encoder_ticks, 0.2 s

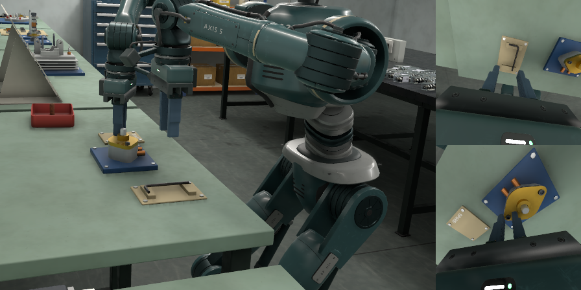R joints 113 17 -118 95 -69 69 96, 452 -47 65, 1 -1 -100, 46 89 0, 16. L joints 100 52 -87 111 100 -98 60, 419 212 139, 0 0 -100, -1 -100 0, 38. Torso joints 339. Base. Camera 735 1183 417, -38 -88 -29, -92 38 7
3336,2239,706,3130,1266,2833,3145,16,3189,2635,1056,3311,3186,933,2730,38,339,0,0,2048

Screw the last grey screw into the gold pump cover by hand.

3318,2249,727,3133,1246,2847,2863,16,3189,2635,1056,3311,3185,934,2731,38,340,0,0,2048
